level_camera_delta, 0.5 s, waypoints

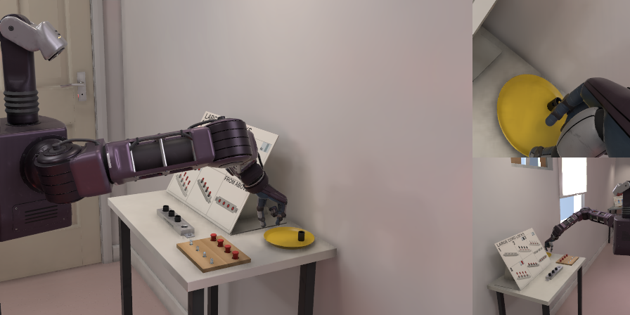R 101 521 1329, -1 100 -1, 92 1 39, 16, tips 13 20 105, 13 60 106, 6 36 62, -8 34 55, -18 33 50. Base. Camera 583, 1 25 97, 100 -2 0

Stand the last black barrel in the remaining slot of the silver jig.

R583516519501502498501t500499500i500499500m500500500r500500499l500500500 B500500500
